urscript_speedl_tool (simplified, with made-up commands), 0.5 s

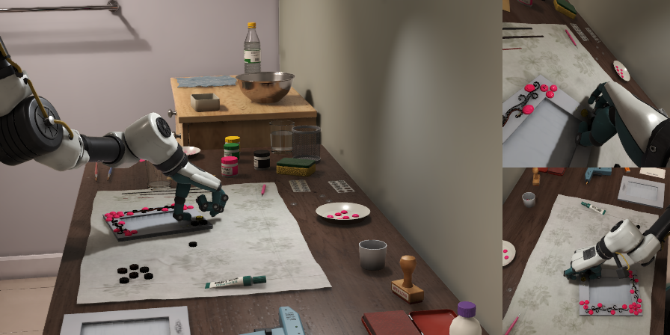R -114 557 1634, 0 100 0, 90 0 43, 25, tips 16 19 107, 16 75 108, 7 44 73, -10 40 65, -21 39 59. Camera 1249, 0 26 96, 100 2 0

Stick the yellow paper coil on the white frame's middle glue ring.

speedl(in_tool([-0.001, 0.001, -0.009, 0.00, 0.00, 0.00]), a=5)
rq_move(185)
set_thumb([0.000, 0.000, 0.000])
set_index([0.000, 0.000, 0.000])
set_middle([0.000, 0.000, 0.000])
set_ring([0.000, 0.000, 0.000])
set_little([-0.001, 0.000, 0.002])
